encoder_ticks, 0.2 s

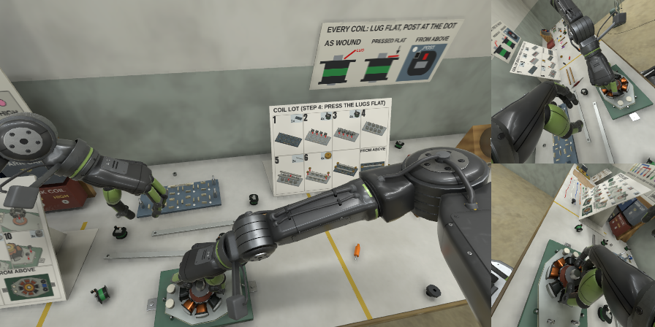R joints 88 10 -113 113 66 -31 23, 278 127 850, -6 4 -100, -2 100 4, 21, tips 17 22 106, 17 71 108, 6 45 64, -10 43 56, -22 42 51. L joints 82 81 -73 123 111 -66 -29, 360 250 1005, -1 1 -100, -36 93 1, 33, tips 15 -23 124, 24 -70 125, 6 -71 125, -10 -40 66, -22 -39 59. Torso joints 405. Base. Head 6 41. Camera 106 11 1382, 75 7 -66, 10 -100 0
3053,2162,764,3328,2804,1699,2314,21,17,22,106,17,71,108,6,45,64,-10,43,56,-22,42,51,2984,2971,1214,3451,3312,1299,1715,33,15,-23,124,24,-70,125,6,-71,125,-10,-40,66,-22,-39,59,405,0,0,2048,2112,2517

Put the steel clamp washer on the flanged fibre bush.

3051,2162,763,3327,2803,1699,2314,6,16,26,105,18,66,107,6,45,63,-10,43,56,-22,42,51,2984,2971,1214,3450,3312,1299,1715,33,15,-22,124,24,-70,125,6,-71,125,-10,-40,65,-21,-39,58,405,0,0,2048,2114,2516
